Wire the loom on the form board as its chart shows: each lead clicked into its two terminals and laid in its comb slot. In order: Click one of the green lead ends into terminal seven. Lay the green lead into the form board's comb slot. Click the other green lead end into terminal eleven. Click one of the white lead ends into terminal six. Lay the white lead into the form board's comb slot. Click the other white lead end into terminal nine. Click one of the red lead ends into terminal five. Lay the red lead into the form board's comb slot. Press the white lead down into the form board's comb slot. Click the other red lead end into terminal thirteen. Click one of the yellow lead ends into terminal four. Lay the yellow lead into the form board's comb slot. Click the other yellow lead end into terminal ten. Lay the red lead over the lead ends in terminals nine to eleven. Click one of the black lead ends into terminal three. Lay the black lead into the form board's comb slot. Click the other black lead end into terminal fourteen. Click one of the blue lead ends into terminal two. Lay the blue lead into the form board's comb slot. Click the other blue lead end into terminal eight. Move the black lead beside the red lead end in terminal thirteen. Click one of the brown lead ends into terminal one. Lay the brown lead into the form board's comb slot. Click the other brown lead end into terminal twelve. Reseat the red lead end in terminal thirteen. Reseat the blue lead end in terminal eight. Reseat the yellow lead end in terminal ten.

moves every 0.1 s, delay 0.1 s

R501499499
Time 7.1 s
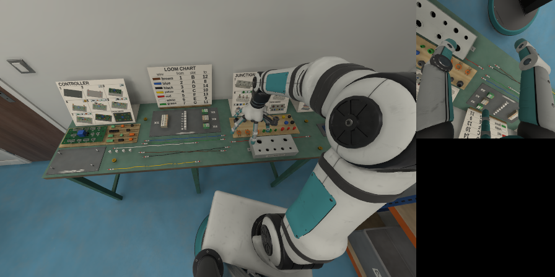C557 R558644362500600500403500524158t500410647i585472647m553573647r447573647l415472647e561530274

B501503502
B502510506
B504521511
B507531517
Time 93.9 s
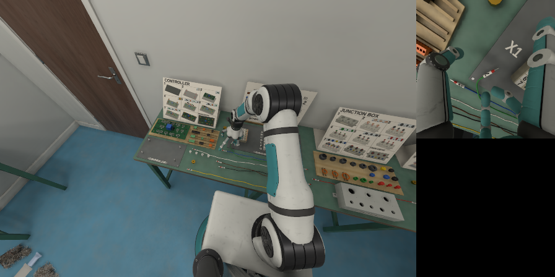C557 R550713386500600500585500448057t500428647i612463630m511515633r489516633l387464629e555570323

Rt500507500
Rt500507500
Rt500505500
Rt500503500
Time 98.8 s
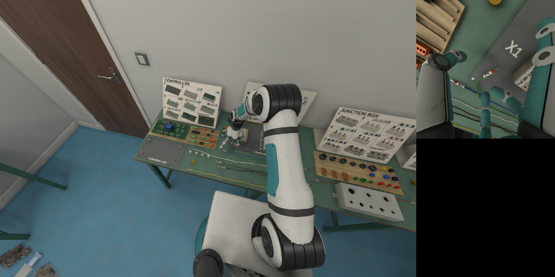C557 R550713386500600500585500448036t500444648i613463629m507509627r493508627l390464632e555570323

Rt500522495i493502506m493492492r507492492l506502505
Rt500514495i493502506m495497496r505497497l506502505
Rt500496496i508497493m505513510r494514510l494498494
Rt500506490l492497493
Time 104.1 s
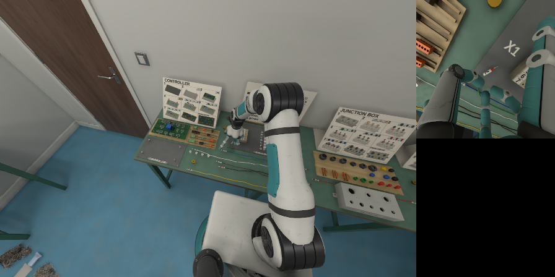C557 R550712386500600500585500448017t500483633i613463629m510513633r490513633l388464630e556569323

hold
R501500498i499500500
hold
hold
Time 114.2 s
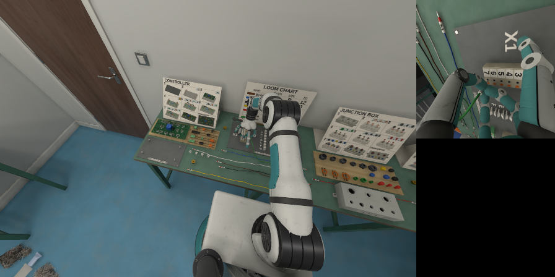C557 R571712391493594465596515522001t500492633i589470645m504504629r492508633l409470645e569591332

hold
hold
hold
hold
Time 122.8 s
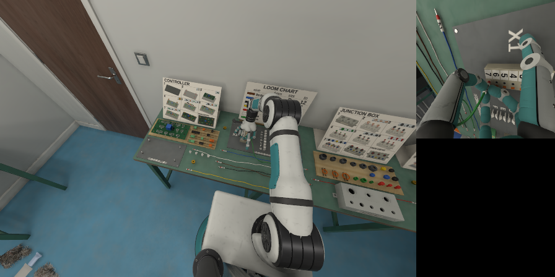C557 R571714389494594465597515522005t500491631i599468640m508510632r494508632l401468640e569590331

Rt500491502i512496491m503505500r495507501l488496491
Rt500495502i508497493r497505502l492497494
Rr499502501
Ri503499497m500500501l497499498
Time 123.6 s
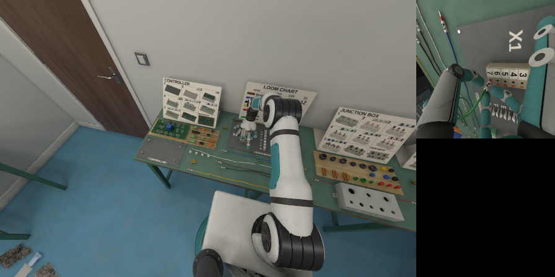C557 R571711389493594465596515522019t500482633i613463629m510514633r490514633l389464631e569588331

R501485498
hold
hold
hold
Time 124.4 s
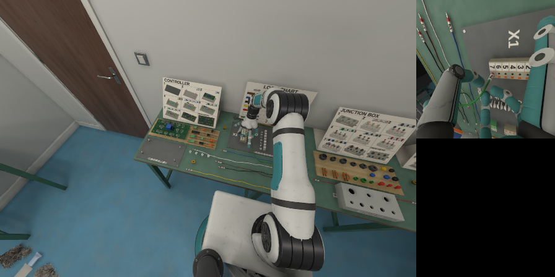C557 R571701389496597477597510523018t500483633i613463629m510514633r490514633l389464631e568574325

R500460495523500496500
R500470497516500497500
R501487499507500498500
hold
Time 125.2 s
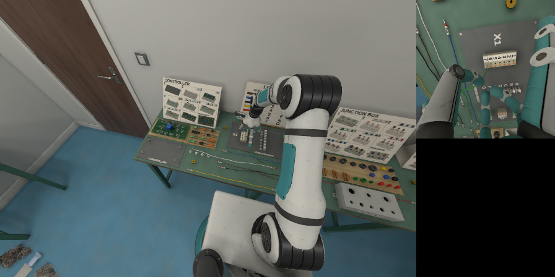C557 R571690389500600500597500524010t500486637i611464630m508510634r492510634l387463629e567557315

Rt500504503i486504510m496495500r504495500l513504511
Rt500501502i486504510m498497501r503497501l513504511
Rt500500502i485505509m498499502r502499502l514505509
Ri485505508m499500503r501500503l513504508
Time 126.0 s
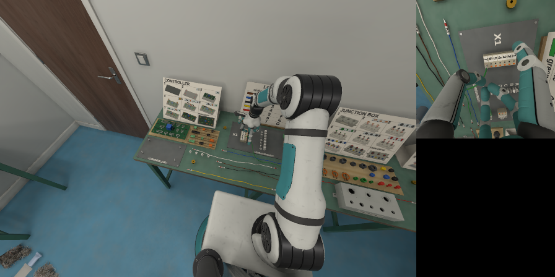C557 R571690389500600500597500524009t500488640i578474649m508510641r492510640l411471647e566557315

Rt500500501i494502501m501503503r499503503
R501499497500498501500i497501500m501501502r499501502l497499498
R506498487500485501500t500499502i498501500m501501502r499501502
R512497477500472500500t500497503i498501500m501501502r499501502
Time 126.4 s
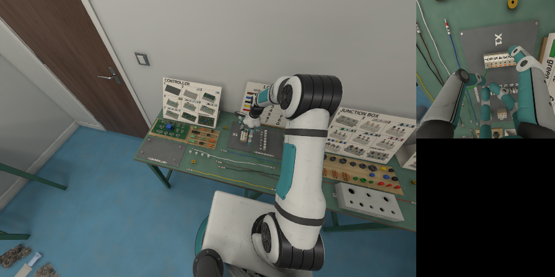C557 R572690387500600500594501533013t500487642i573476650m509512644r491512644l412471647e567556313

R515497471500466500500t500496504i497501500m501502502r499502502l497499498
R515498471500465500500t500496504m501502502r499502502l497499498
R515498472500465500500i497501500
R515497472500465500500i497501500r499501501l497499498
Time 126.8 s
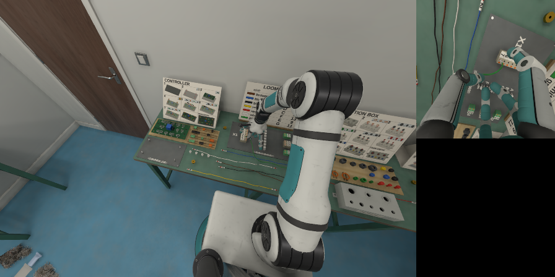C557 R579689374500600500561500579020t500482647i569478650m511515647r490514646l414472648e570551308

R515498472500465500500i497501500l497499498
R514498473500468500500i497501500
R509498483500480500500i497501500l497499499
Ri497501500
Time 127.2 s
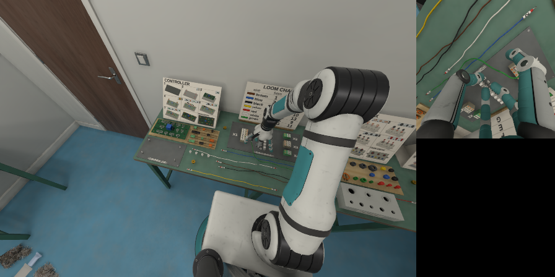C557 R583689366500600500528500596020t500482647i566479650m511515647r489515646l415472648e572546303

hold
R500499500500500500500i498501500l497499498
R500499499i498501500l497499498
hold
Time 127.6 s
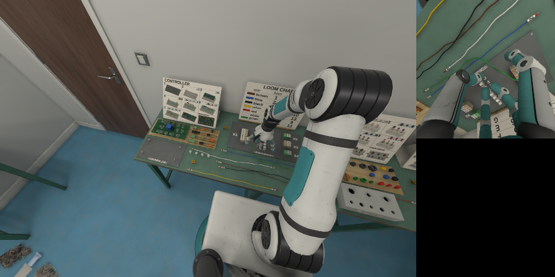C557 R583689366500600500527500596020t500482647i564480650m511515647r489515646l412471647e572546303

R501499498500503500500i498500499l501501500
R502501497500517500500l503501501
R504502496500532500500i498500499l504501502
R504503495500539500500i497501499l504501502
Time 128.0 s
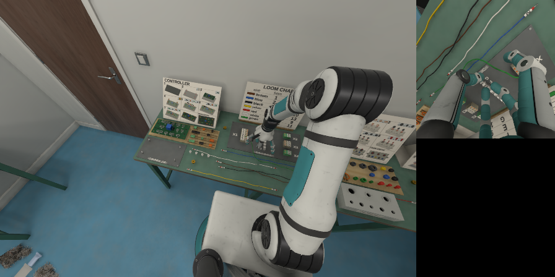C557 R584689365500600500550500587020t500482647i561480649m511515647r489515646l414472647e573546303

R504503495500541500500
R504503494500541500500i497501499l501501500
R504502494500541500500i497501499
R504502494500541500500i497501499l501500500
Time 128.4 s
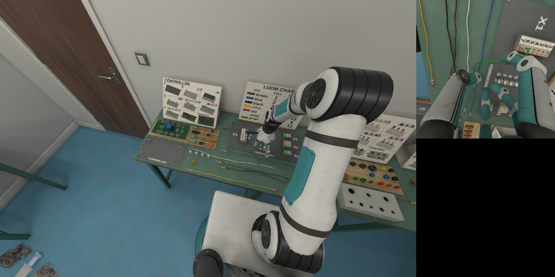C557 R585691364500600500591500542020t500482647i557481648m511515647r489515646l416473648e573547303

R504502495500538500500i497501499l502501501
R503502497500524500500i497501499l503501501
Ri497501499
R501499499
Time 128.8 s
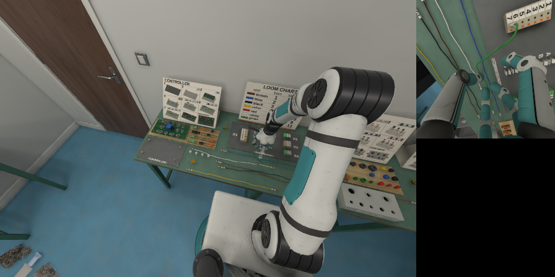C557 R586692363500600500600500507020t500482647i553483646m511515647r489515646l419474649e574547303

Rl501500500
R500499498501499501500l501500500
R498501495505495503500l502500500
R497502492510490505500l502501500
R496503489512488505500l502501500
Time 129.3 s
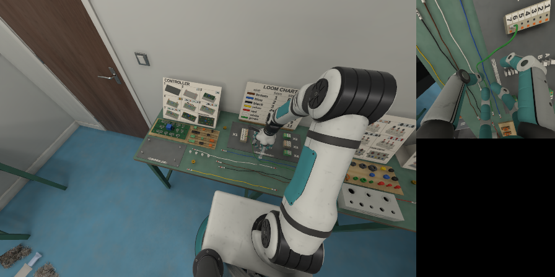C557 R586692362497600504599503512020t500482647i553483646m511515647r489515646l421474649e575545301

R497503490511489505500l503501500
R497503492509491506500l503501501
R498503493508491506500l504501501
R498503492508491506500
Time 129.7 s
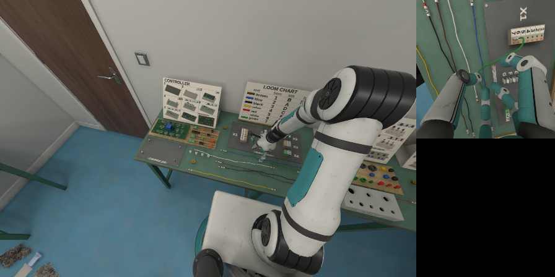C557 R584694359487597518596508528020t500482647i553483646m511515647r489515647l425476650e578544299

R498506493508492505500
R498513495506494504500
R499515496504496502500l501501500
R500508498502498501500
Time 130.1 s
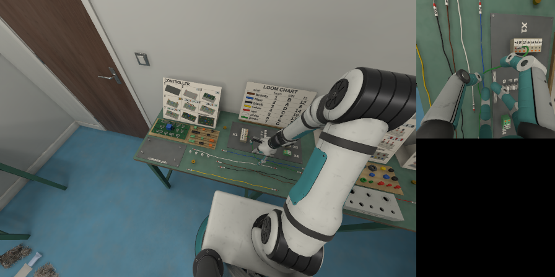C557 R582699357478594526592510539020t500482647i553483646m511515647r489515647l427476650e582547301

Rl501501500
Rl501500500
Rl501500500
R500501499498500499500l501500500
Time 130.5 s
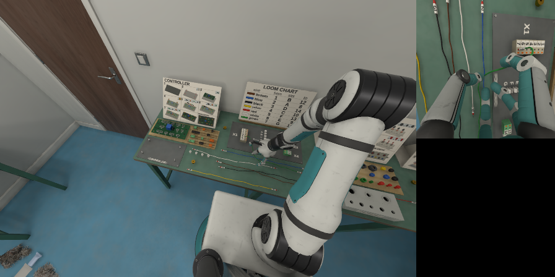C557 R582699357478594526591511539020t500482647i553483646m511515647r489515647l429477651e582547301

R499504500495502496500l501500500
R498506501492503494500l501500500
R497506501491503493500l501500500
R498507501493502494500l501500500
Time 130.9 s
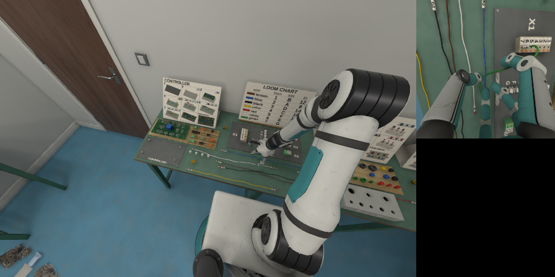C557 R582701357484597518593508536020t500482647i553483646m511515647r489515647l430477651e579549304

R499508500496502496500
R501509499l501501500
R501509498500500500500
R501509499l501501500
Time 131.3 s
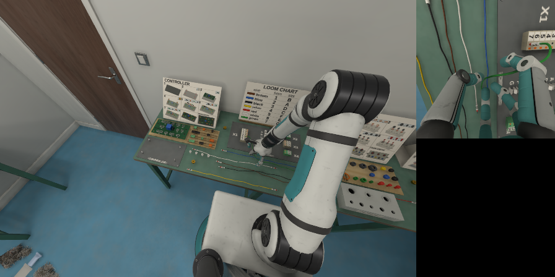C557 R582706357489599514594505534020t500482647i553483646m511515647r489515647l431478651e578551307

R500509499l501500500
R500507499l501500500
R500503499l501500500
hold
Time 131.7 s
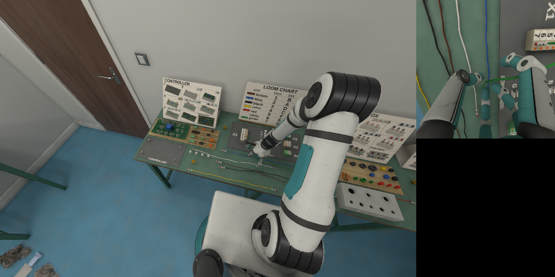C557 R582709357489598514594505534020t500482647i553483646m511515647r489515647l432478651e578554309

Rl501500500
hold
Rt500505500m498497500l501500500
hold
Rt500505500m498497500l501500499
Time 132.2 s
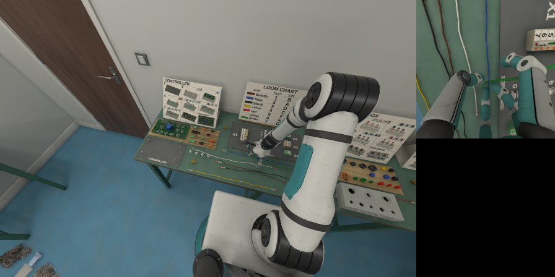C557 R582709357489598514594505534016t500486647i553483646m509513647r489515647l433478651e578554309

Rt500505500m498497500
Rt500505500m498497500l502501500
Rm498497500l503501500
Rt500502499
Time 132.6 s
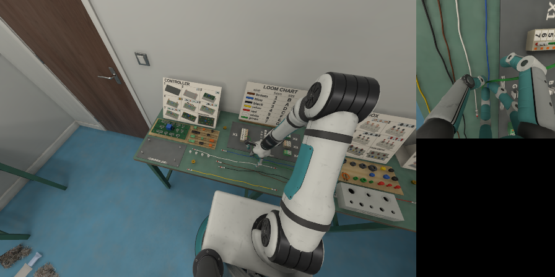C557 R582709357489598514594505534010t500491647i553483646m507510647r489515647l435479650e578554309

Rm498497499
Rm498497499l502501500
hold
Rl502501499
hold
Rl502501499
R501498499l503501499
R501495499
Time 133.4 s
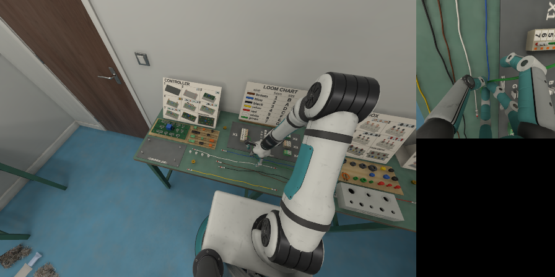C557 R582709357489598514594505534008t500491647i553483646m506507647r489515647l440481649e578553309

R501492499l503501499
R503490500l503501499
R507489503500499500500l503501499
R514489507499496499500l503501499
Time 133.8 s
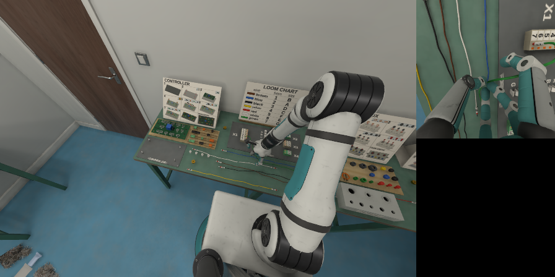C557 R583705358489598514594505535008t500491647i553483646m506507647r489515647l444482648e578551307

R520491511497494498500l503501499
R525495514496491496500
R527498516495489496500
R528499517495488495500
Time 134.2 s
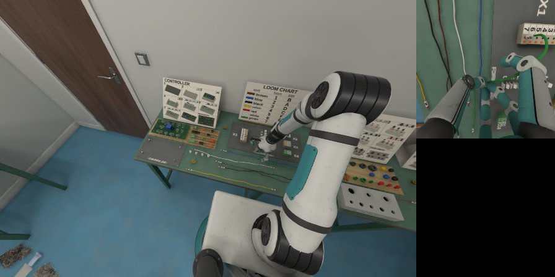C557 R593703364492599507589504546008t500491647i553483646m506508647r489515647l447483647e582554309

R527500517496488495500
R526501516497488495500
R523504513497490495500
R517509510498494497500
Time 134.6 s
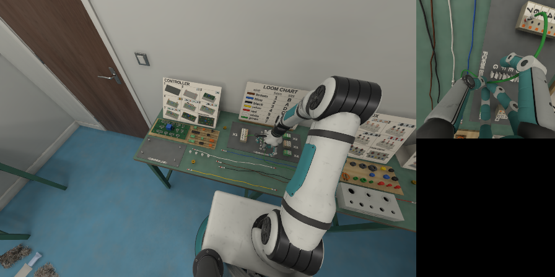C557 R604704371499600501580501560008t500491647i553483646m506508647r489515647l447483647e585560313

R512513507
R510515505
R507514503
R503508501
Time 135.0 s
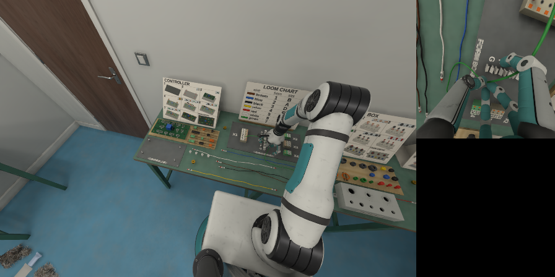C557 R608710374499600500579501562008t500491647i553483646m506508647r489515647l447483647e587566316

hold
hold
hold
hold
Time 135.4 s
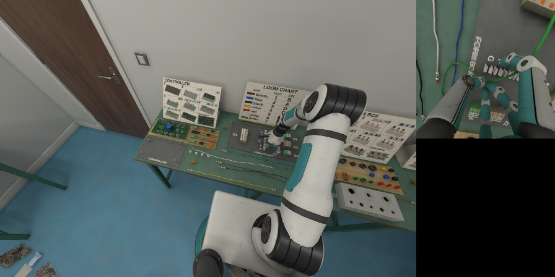C557 R608711374500600500579500562008t500491647i553483646m506508647r489515647l447483647e588566317

hold
hold
hold
hold
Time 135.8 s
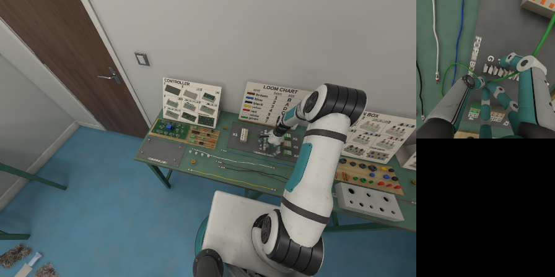C557 R608711374500600500579500562008t500491647i553483646m506508647r489515647l447483647e587566317

R501505498
R501510497
R501511497
R501509498
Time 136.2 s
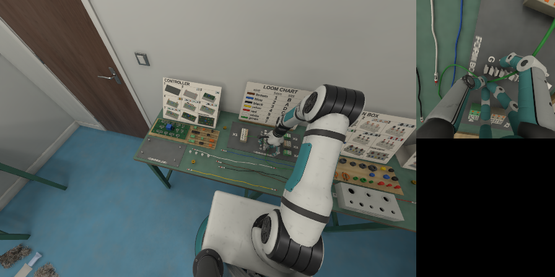C557 R608715373500600500579500562008t500491647i553483646m506508647r489515647l447483647e588568318

R501507498
R500506498
R500506499
R500506499
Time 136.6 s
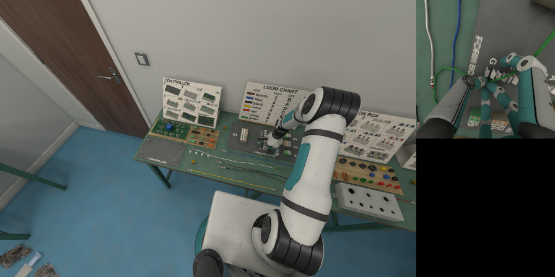C557 R608718373500600500579500562008t500491647i553483646m506508647r489515647l447483647e589571319

R500506499t500501500
R500506499t500502500
hold
R500501500
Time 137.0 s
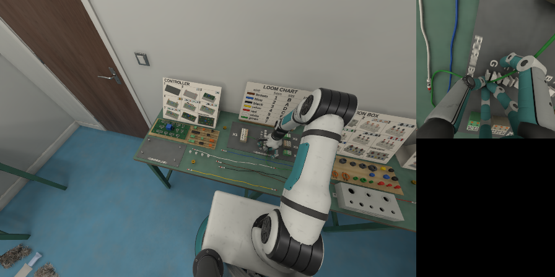C557 R608720373500600500579500562007t500492647i552483646m506507647r489515647l447483647e589572320

Rt500500501m498498499
Rt500499500m497498499
Rt500497500
R500497499m497498499
R500494499500499500500t500497500m496498499
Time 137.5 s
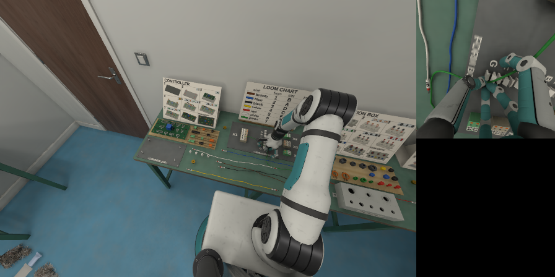C557 R608720373500600500579500562008t500491647i552483646m505507647r489515647l447483647e589572320

R500492499500495500500m498499499
R501492499500491500500t500500501m500499499
R502492499500487500500t500503500m501500500
R503493498500485500500t500506499
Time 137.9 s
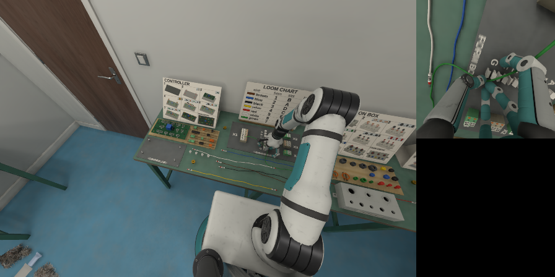C557 R609717373500600500570500571008t500490648i552483646m504506646r489515647l447483647e589570319

R504495498500484500500t500503499
R504495498500484500500t500501499
R504495498500484500500
R504495498500485500500
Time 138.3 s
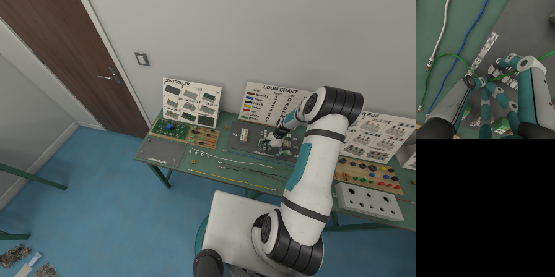C557 R610715373500600500551500586007t500492647i552483646m504507647r489515647l447483647e589569318

R503497498500490500500
hold
hold
hold
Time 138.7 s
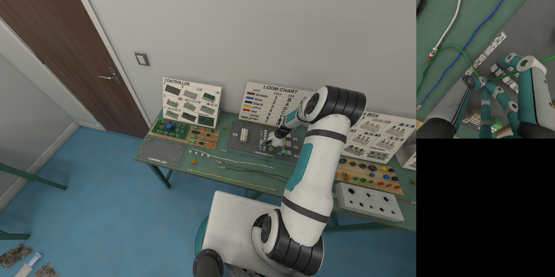C557 R611714373500600500543500590007t500492647i552483646m504507647r489515647l447483647e589568317

R500502499
R499505498
R499507498
R499507498
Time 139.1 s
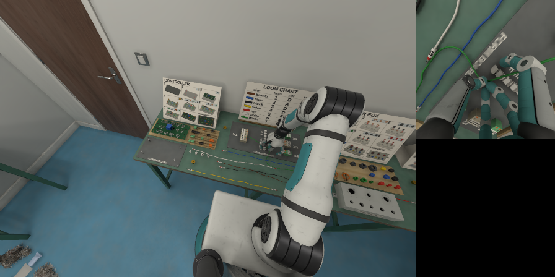C557 R610717372500600500543500590007t500492647i552483646m504507647r489515647l447483647e590570318

R500506498
R500505498
R500506498
R499506498
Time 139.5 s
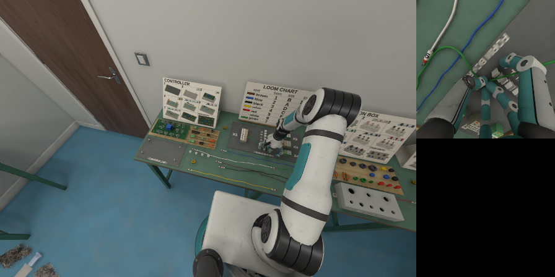C557 R610719372500600500543500590007t500492646i552483646m505507647r489515647l447483647e590572319

hold
R500501499
Rm501499499
Rm501498499
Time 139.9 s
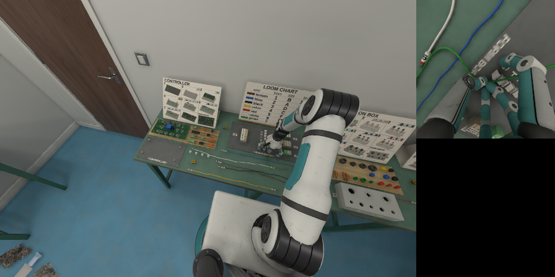C557 R610720372500600500543500590007t500492646i552483646m504507647r489515647l447483647e590572320

Rm502498499
Rl501500500
Rt500498500m502500500
Rt500496500i501500501m502503501
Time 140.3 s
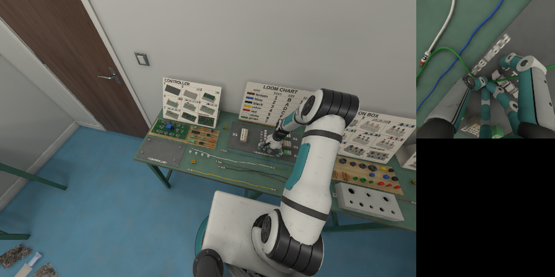C557 R610720372500600500543500590007t500492646i552483646m505507646r489515646l447483646e590572320

Rt500496500r499501501l502499501
Rt500496500
Rt500494501m502503500
Ri502501500m502503500
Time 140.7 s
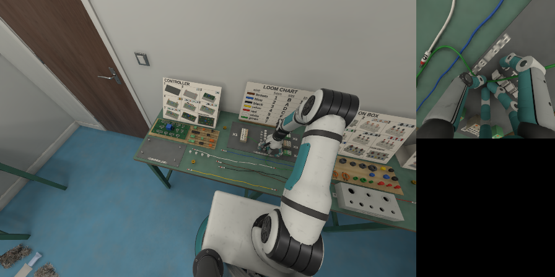C557 R610720372500600500543500590014t500486646i552483647m507510647r489515647l448483647e590572320

Rm502503500
hold
hold
hold
R500497498
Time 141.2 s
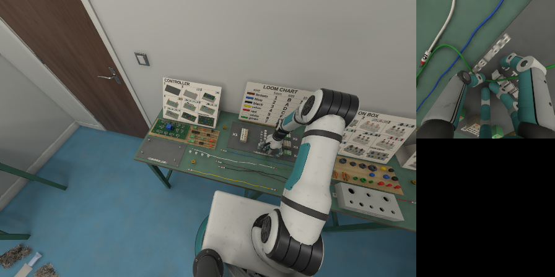C557 R610720372500600500543500590017t500485646i553483647m509512647r489515647l448483647e590572320

R500493498
R500490499i499499500m501501500r500500499l499501499
R500489499
R500486499
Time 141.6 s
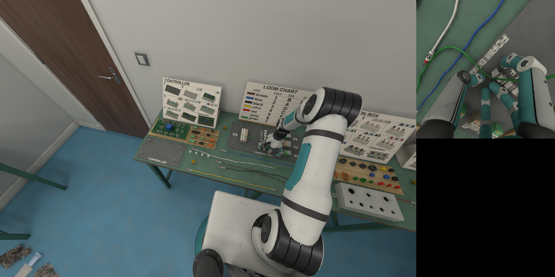C557 R610717372500600500543500590018t500484647i553483647m509513647r489515646l448483647e589570318

R501482499
R501476499
R500471500
R496471500500499500500
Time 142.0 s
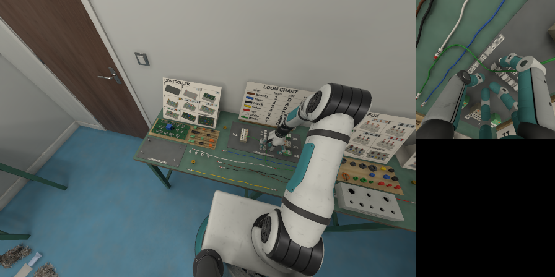C557 R610705372500600500543500590018t500484647i553483647m510513647r489515646l448483646e588563314

R492474502500497500500
R487480504500493500500
R482487507500489500500
R479490508500488500500
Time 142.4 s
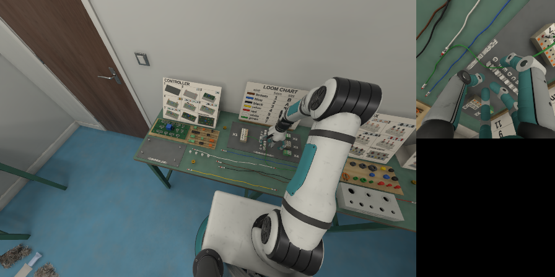C557 R604698374500600500534500594018t500484647i553483647m510513647r489515646l448483646e584558312

R480492507500489500500
R487495504500493501500
hold
R500499499
